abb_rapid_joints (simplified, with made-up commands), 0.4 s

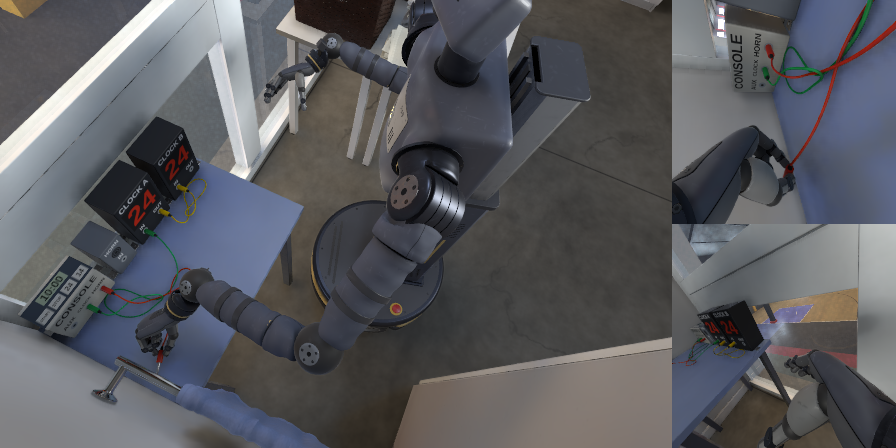R joints -16 19 23 106 79 -67 0, 417 -269 91, 5 81 -58, 100 -7 0, 96, tips 15 -12 123, 21 106 124, 4 106 125, -13 107 122, -28 104 102. L joints 33 49 -52 80 2 -68 31, 572 496 44, -10 70 -71, -99 -9 5, 2, tips 15 -36 123, 16 -60 125, 7 -44 66, -10 -42 58, -21 -40 53. Torso joints 634. Base. Camera 232 559 1052, -2 -42 -91, -99 -14 9
T_ROB_R: MoveAbsJ [-15.6,19.0,22.8,106.1,78.9,-66.7,-0.4], v10, fine, tool0;
T_ROB_R: g_MoveTo 96.0;
T_ROB_R: Set_thumb [15.0,-12.0,123.1];
T_ROB_R: Set_index [21.1,105.6,124.2];
T_ROB_R: Set_middle [4.0,106.3,125.3];
T_ROB_R: Set_ring [-12.5,106.7,121.6];
T_ROB_R: Set_little [-28.1,104.4,102.2];
T_ROB_L: MoveAbsJ [33.4,48.7,-52.1,79.7,1.9,-67.5,31.0], v10, fine, tool0;
T_ROB_L: g_MoveTo 1.6;
T_ROB_L: Set_thumb [15.4,-35.7,123.1];
T_ROB_L: Set_index [15.8,-60.2,124.5];
T_ROB_L: Set_middle [6.6,-44.2,65.6];
T_ROB_L: Set_ring [-10.2,-42.1,58.3];
T_ROB_L: Set_little [-21.4,-40.5,52.9];
Set_torso [633.9];
Set_base [0.0,0.0,0.0];

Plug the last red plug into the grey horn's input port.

T_ROB_R: Set_thumb [14.9,-12.0,123.1];
T_ROB_L: MoveAbsJ [38.8,49.9,-54.4,82.3,14.1,-67.4,11.5], v100, fine, tool0;
T_ROB_L: g_MoveTo 0.0;
T_ROB_L: Set_thumb [15.5,-37.7,122.7];
T_ROB_L: Set_index [16.4,-57.8,124.0];
T_ROB_L: Set_middle [6.5,-44.5,65.4];
T_ROB_L: Set_ring [-10.5,-42.5,57.8];
T_ROB_L: Set_little [-21.3,-40.8,52.6];
